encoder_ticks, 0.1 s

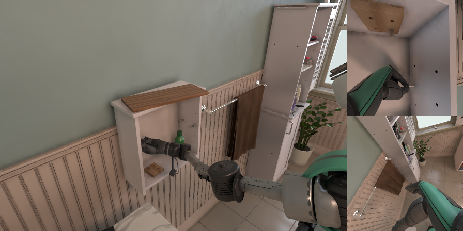R joints 88 142 -41 128 111 -78 105, 246 -484 430, 74 36 -57, 11 -90 -42, 96, tips 15 -12 123, 21 106 124, 4 106 125, -13 107 122, -28 104 102. L joints 71 11 -89 38 -26 -66 -30, 743 277 170, 41 72 55, -81 2 58, 0, tips 16 -48 123, 16 -58 127, 6 -44 67, -10 -42 59, -21 -40 54. Torso joints 325. Camera 47 685 704, 66 -60 -45, -68 -73 -2
3046,3664,1578,3499,3316,1159,3247,96,15,-12,123,21,106,124,4,106,125,-13,107,122,-28,104,102,2860,2176,1040,2476,1755,1295,1705,0,16,-48,123,16,-58,127,6,-44,67,-10,-42,59,-21,-40,54,325

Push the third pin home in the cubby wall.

3047,3664,1578,3499,3317,1159,3247,96,15,-12,123,21,106,124,4,106,125,-13,107,122,-28,104,102,2860,2134,1043,2415,1754,1295,1707,0,16,-47,123,17,-50,125,6,-44,64,-10,-43,56,-21,-41,52,325
